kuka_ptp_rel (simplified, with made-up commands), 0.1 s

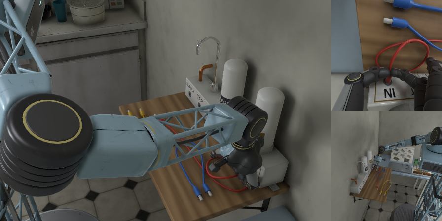R joints 74 108 70 96 74 -58 104, 687 -218 910, 19 18 -96, -24 96 13, 0, tips 0 -4 158, 30 107 170, 0 16 160, -30 107 170. Torso joints 848. Camera 330 -821 1649, 16 78 -60, 98 -20 0

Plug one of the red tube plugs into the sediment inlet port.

PTP_REL {A1 -0.33, A2 -0.01, A3 0.14, A4 -0.36, A5 0.15, A6 -0.02, A7 -0.08}
SET_middle({middle_x 0.0, middle_y -0.9, middle_z -0.9})
